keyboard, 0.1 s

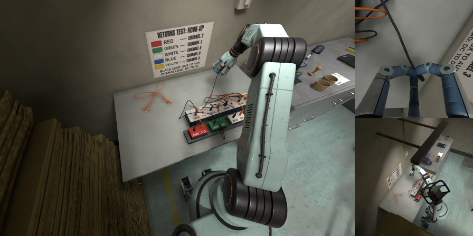R 271 507 675, -27 95 16, -31 -24 92, 0, tips 0 -2 132, 9 6 132, -8 5 131. Base. Camera 1503, 0 85 53, 100 0 0

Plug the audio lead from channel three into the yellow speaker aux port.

> d13 r7 w2 e3 j1 z5 thumb 0 1 -1 index -1 0 -1 middle 1 -1 -1
